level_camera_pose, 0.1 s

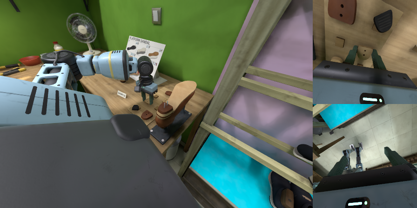R 368 115 -189, 0 100 0, 58 0 -82, 110. L -51 397 468, 0 100 1, -81 0 59, 43. Base. Head 55 42. Camera 425, 0 67 74, 100 0 0
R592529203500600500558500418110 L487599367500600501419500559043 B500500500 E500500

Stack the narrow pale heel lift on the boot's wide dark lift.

L487597367500600501419500559032 E499500
